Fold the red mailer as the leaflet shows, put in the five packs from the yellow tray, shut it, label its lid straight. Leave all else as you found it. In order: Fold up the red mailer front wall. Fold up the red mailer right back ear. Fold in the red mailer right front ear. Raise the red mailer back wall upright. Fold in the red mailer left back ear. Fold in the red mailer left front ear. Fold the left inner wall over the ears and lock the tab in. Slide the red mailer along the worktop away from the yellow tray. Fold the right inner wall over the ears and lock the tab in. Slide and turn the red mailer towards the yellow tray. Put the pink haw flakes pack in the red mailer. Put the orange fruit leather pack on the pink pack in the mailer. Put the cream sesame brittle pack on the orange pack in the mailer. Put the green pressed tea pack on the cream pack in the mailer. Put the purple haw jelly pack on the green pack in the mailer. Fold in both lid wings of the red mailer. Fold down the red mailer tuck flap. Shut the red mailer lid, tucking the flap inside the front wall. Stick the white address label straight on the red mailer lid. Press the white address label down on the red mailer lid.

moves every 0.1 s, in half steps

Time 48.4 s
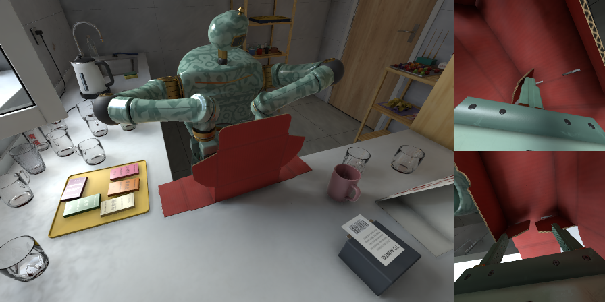C538 R482622383500600499536499407089e412573396 L532630396501588453545541579000e594564450

L525458584529526498500
L521460573538534498500
L519460565539538497500
L518462563540540499500
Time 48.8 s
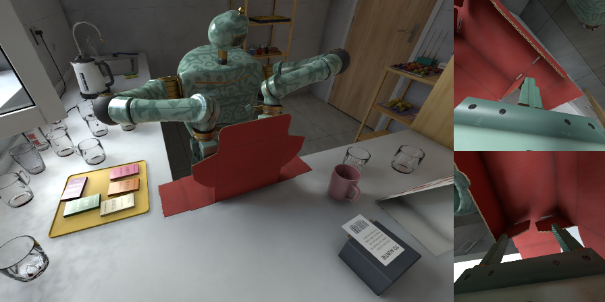C538 R482622383500600499536499407089e412573396 L537621411494597477565522573000e602558459

L515464567538538500500
L503476582530528500500
L496494593520516499500
L493530572
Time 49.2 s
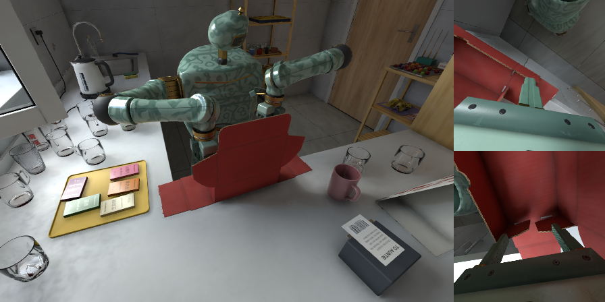C538 R482622383500600499536499407089e412573396 L537617429492600495577510563000e605555465

L495562541504502500500
L497582515
L503580496
L513552477
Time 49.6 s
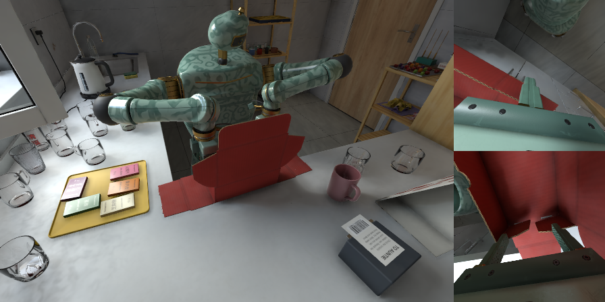C538 R482622383500600499536499407089e412573396 L537634431492600497577509563000e607563462

L521520459
L523502449
L519500447
L508500443
